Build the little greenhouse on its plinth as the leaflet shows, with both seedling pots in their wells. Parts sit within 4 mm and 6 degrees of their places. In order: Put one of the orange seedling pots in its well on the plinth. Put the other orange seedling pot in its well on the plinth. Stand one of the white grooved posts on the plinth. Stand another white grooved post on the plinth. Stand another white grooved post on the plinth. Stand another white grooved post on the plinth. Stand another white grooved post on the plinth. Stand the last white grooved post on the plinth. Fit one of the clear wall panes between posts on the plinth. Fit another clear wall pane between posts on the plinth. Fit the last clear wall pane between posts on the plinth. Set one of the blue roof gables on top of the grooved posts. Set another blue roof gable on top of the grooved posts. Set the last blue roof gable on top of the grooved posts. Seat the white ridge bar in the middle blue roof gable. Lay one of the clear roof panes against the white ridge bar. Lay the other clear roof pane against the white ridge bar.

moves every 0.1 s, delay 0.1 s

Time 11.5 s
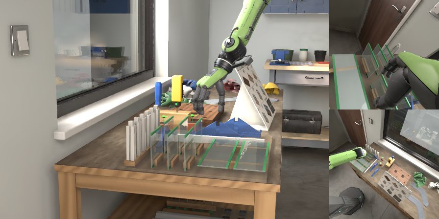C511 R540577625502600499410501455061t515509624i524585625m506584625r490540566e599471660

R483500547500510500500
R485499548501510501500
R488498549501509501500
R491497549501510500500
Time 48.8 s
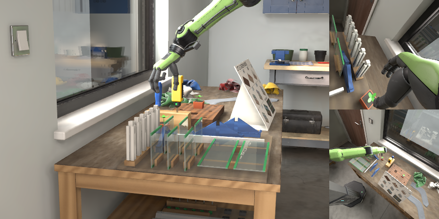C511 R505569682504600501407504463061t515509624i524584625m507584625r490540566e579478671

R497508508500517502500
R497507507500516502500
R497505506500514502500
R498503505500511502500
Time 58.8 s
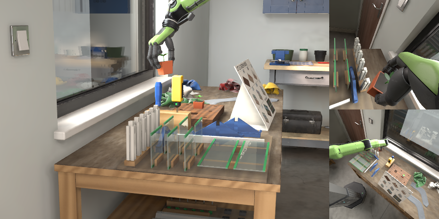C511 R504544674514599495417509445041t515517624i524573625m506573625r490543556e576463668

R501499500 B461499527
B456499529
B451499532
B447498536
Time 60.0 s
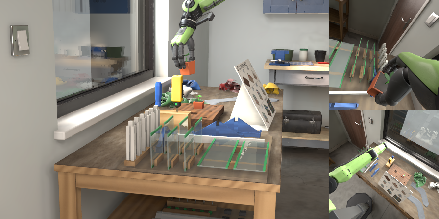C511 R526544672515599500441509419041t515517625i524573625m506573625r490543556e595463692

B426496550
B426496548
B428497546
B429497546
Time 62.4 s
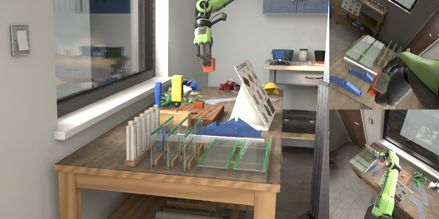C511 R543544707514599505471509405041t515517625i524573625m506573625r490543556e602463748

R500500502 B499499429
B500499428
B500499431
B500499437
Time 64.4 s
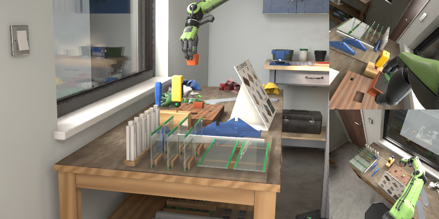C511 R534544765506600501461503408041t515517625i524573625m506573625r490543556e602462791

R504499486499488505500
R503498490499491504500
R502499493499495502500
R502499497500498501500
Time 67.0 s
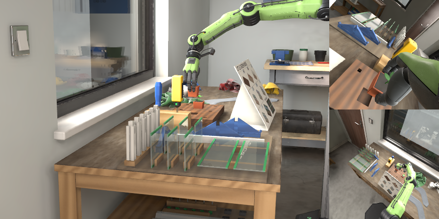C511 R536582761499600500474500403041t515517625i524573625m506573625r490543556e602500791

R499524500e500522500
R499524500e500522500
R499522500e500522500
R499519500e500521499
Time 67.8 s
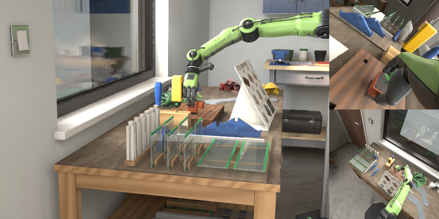C511 R535597760500600500474500403041t515517625i524573625m506573625r490543556e601515790

hold
hold
hold
hold
hold
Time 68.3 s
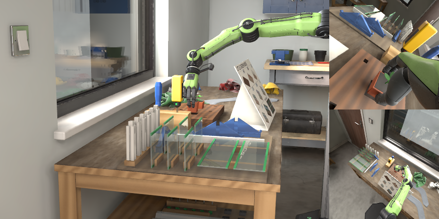C511 R535597760500600500474500403041t515517625i524573625m506573625r490543556e602515790

R501501500
R500502500
R500503500
R500503500
R500504499e500503500
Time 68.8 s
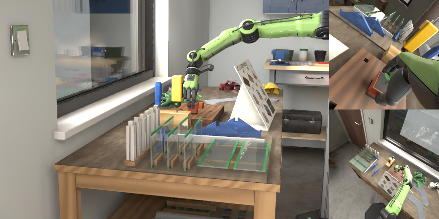C511 R535599760500600500474500403041t515517625i524573625m506573625r490543556e602516790

R500504500e500506499
R500504500e500505499
R500504500e500504500
R501505500e500504500
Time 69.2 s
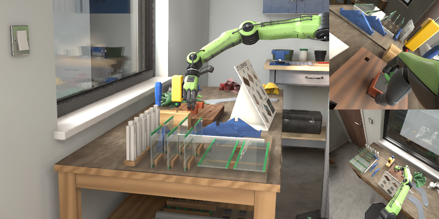C511 R535601760500600500474500403041t515517625i524573625m506573625r490543556e601518790

R501505500e500505500
R500504500e500504500
R500504500e500504500
R500503500e500503500
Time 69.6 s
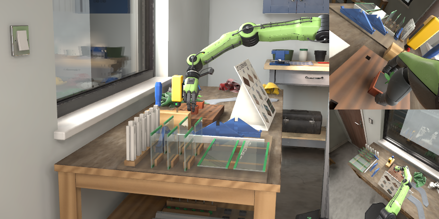C511 R535603761500600500474500403041t515517625i524573625m506573625r490543556e602521790

R500502500
R500502500
hold
hold
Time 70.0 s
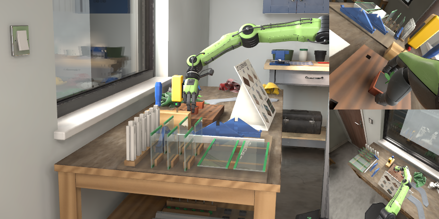C511 R535603761500600500474500403041t515517625i524573625m506573625r490543556e601522790

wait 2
R501502500t500505500i500498500m500498500
Rt500499500i500499500m500499500
Rt500499500i500502500m500502500
Rt500497500i500503500m500503500
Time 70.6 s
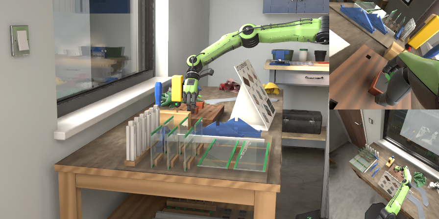C511 R535604760500600500474500403043t514515625i524574625m506574625r490543556e601522790

Rt500497500i500504500m500504500
Rt500493500i500508500m500509500r500499502
Ri500508500m500509500r500499505
hold
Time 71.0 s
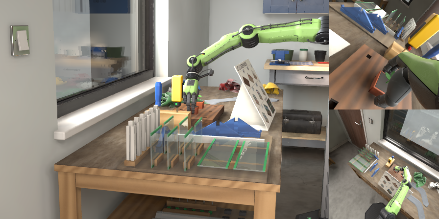C511 R535604761500600500474500403057t514510625i524581625m506582625r490542558e602522790

Rt501499500i500503500r500499506
Rr500499505
Rr500499504
Rr500499502
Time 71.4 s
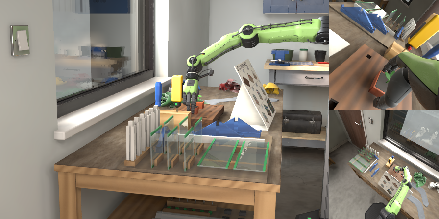C511 R535604761500600500474500403061t515509625i524584625m506585625r490541565e602522790

Rr500499501
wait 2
R500498500
R500494500e500494500
R501489499e500488500
R501484499e500483500
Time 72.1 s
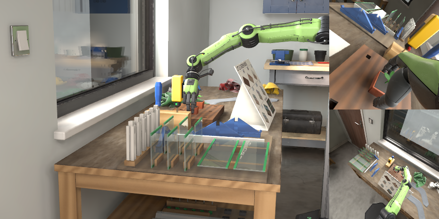C511 R535602761500600500474500403061t515509625i524584625m506585625r490540566e601519790

R501480500e500481500
R500475500e500478499
R501473500e499476499
R501474500e500477499
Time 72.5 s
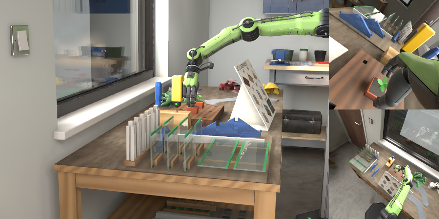C511 R535594760500600500474500403061t515509625i524584625m506585625r490540566e601513790

R501475500e500477499
R501477500e500478500
R501476500e500477499
R502476500e500477500
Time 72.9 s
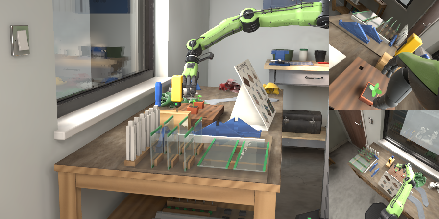C511 R535583760500600500475500403061t515509625i524584625m506585625r490540566e601502790

R502477500e500477500
R502478500e500478500
R501476500e500478499
R501476500e500478499
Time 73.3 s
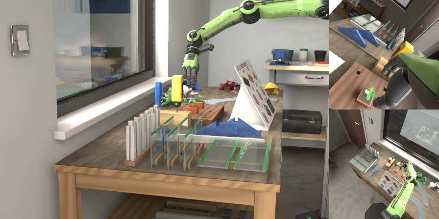C511 R535572760501600500475500403061t515509625i524584625m506585625r490540566e601490790

R501476500e500478499
R501477500e500478500
R501477500e500478500
R502476500e500478499
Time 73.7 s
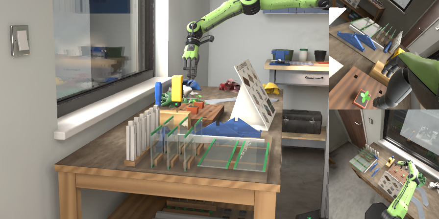C511 R535563760500600500475500403061t515509625i524584625m506585625r490540566e601482790

R501476500e500477499
R501479500e500478500
R501484500e501479501
R501489500e500486501
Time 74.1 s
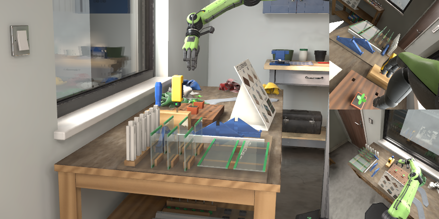C511 R535553760500600500474500403061t515509625i524584625m506585625r490540566e601471790

Re500494500
R500499500
hold
hold
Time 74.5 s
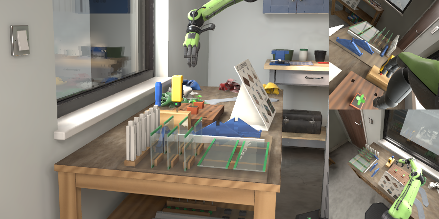C511 R535551761500600500474500403061t515509625i524584625m506585625r490540566e602469790

hold
hold
B505500508
B516500523
R500500496 B528501542
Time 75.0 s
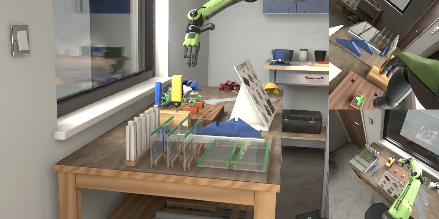C511 R535551757500600500476500403061t515509625i524584625m506585625r490540566e600469784

B538502556
R500500491 B542502563
R501499495 B542502561
B537502554
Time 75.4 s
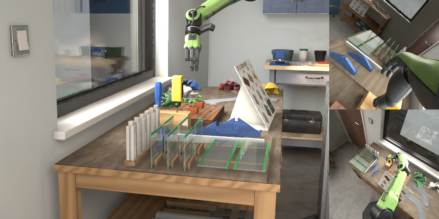C511 R536552708500600500492500400061t515509625i524584625m506585625r490540566e596469745

B527501540
R501499505 B514501521
R499499506 B507500503
R499499507 B511500490
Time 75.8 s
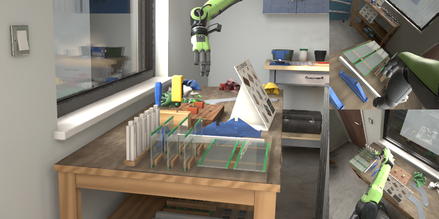C511 R541551679500600501502501400061t515509625i524584625m506585625r490540566e596469727

B522500480
B533500472
R500501494 B543499464
B552498457
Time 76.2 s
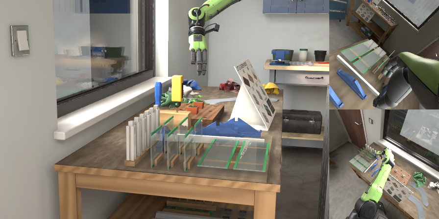C511 R537551683500600500497500400061t515509625i524584625m506585625r490540566e595469726

B559498452
R499500502 B563497449
B566497446
B567497446
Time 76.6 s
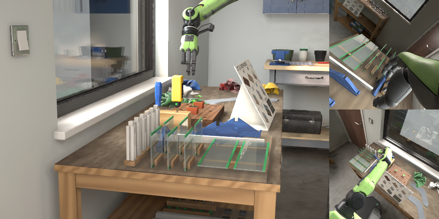C511 R528551685500600500483500401061t515509625i524584625m506585625r490540566e591469720

B566497447
B563497449
B558497453
B551498459
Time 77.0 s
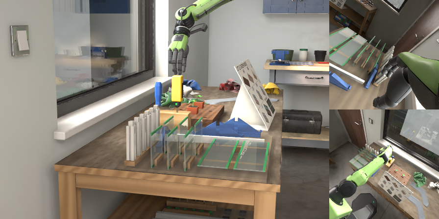C511 R517551688500600500466500406061t515509625i524584625m506585625r490540566e585469712

B542498467
B532499475
B522499483
R502499500 B511500492
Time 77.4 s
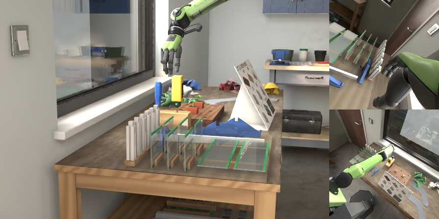C511 R511551692500600500457500410061t515509625i524584625m506585625r490540566e582469709

hold
hold
hold
hold
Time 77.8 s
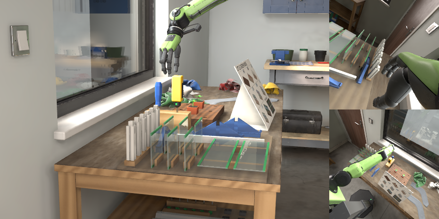C511 R511551692500600500456500410061t515509625i524584625m506585625r490540566e581469708

hold
R498502497498504499500t500505500i500494500m500494500
R497503495496509499500t500511500i500488500m500488500
R496504493495513498500t500511500i500488500m500488500
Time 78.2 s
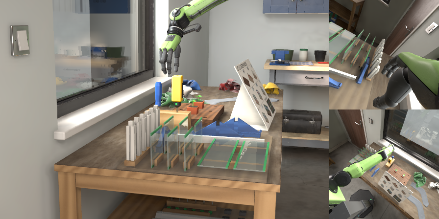C511 R510552691501600498453499412056t515511625i524581625m506582626r490540566e582470709

R496504491494515498500t500509500i500495500m500495500
R495504489493515497500t500503500i500497500m500497500
R494504489493515497500t500499500i500499500
R494504489492516497500t500503499i500496500m500496499r500500499
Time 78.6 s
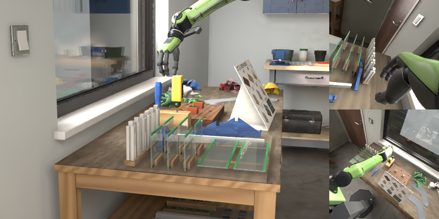C511 R508553687503599488435493425037t515521625i524572625m506573626r490540566e583472710

R494504490492516498500t500501500i500499500m500499500r500500501
R494503489492515497500t500506499i500498499m500498499r500501500
R495503489492515497500t500501500i500501500m500501500r500500501
R494502488491515497500
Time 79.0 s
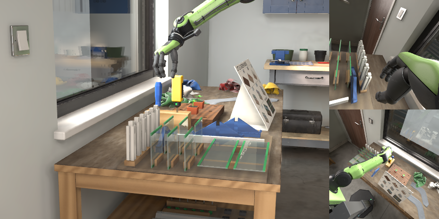C511 R506555682504597476419489443032t515524624i524570625m506570625r490540566e584474711

R494502488491515497500
R494501488491515497500t500499500
R494501489490515497500
R495500488490514497500
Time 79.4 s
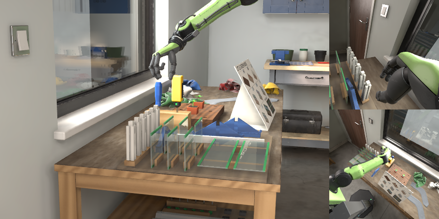C511 R503556676502593462407487464033t515523624i524571625m506571625r490540566e585477712

R495500488490514497500
R495500488490514497500
R494499488489514497500
R495499488489514497500
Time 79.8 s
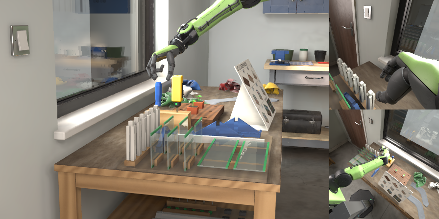C511 R500555670497586449402488486034t515523624i524571625m506571625r490540566e586480713

R495498489489514496500
R495498489489514496500
R495498489489514497500
R496498489489513497500
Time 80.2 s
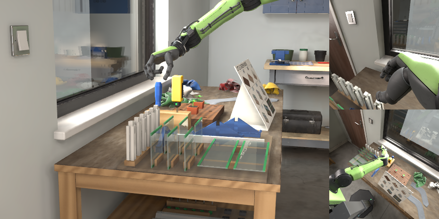C511 R498554666490578438400493506034t515523624i524571625m506571625r490540566e586482713

R496497490490511497500
R497497492492508498500
R498498495495506499500
hold
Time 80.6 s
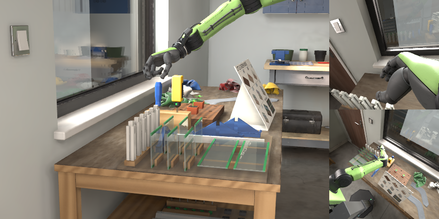C511 R496553661482568429403500524034t515523624i524571625m506571625r490540566e587485713

R500499499499501500500
hold
hold
hold
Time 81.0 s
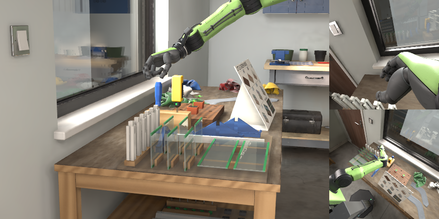C511 R496553660481567428403500526034t515523624i524571625m506571625r490540566e587485713

hold
hold
R501500499
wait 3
R500501500
R500505500e500506500
R500512500e500512500
R500519500e500519500
